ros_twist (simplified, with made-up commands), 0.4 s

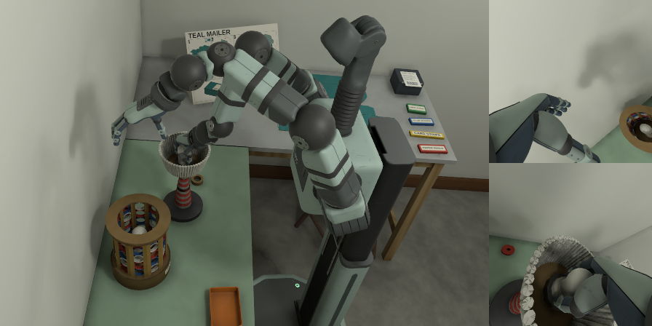R 434 -201 245, -1 0 -100, 50 -86 -1, 31, tips 13 19 104, 19 62 105, 3 62 105, -11 56 102. L 546 104 618, 0 0 -100, -100 0 0, 81, tips 13 10 103, 18 -89 104, 3 -89 105, -11 -90 102. Base. Camera 496 928 1368, -16 -69 -70, -99 11 11

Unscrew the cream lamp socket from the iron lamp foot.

right_twist: {linear: {x: -0.004, y: 0.000, z: 0.001}, angular: {x: -0.01, y: -0.01, z: 1.80}}
right_gripper: {position: 0.016}
right_thumb: {thumb_x: 0.000, thumb_y: -0.007, thumb_z: 0.004}
right_index: {index_x: 0.000, index_y: 0.003, index_z: 0.001}
right_middle: {middle_x: 0.000, middle_y: 0.004, middle_z: 0.002}
right_ring: {ring_x: 0.000, ring_y: 0.000, ring_z: 0.000}
left_twist: {linear: {x: 0.000, y: 0.000, z: 0.000}, angular: {x: 0.00, y: 0.00, z: 0.00}}
left_gripper: {position: 0.081}
left_thumb: {thumb_x: 0.000, thumb_y: 0.000, thumb_z: 0.000}
left_index: {index_x: 0.000, index_y: 0.000, index_z: 0.000}
left_middle: {middle_x: 0.000, middle_y: 0.000, middle_z: 0.000}
left_ring: {ring_x: 0.000, ring_y: 0.000, ring_z: 0.000}
cmd_vel: {linear: {x: 0.000, y: 0.000}, angular: {z: 0.000}}
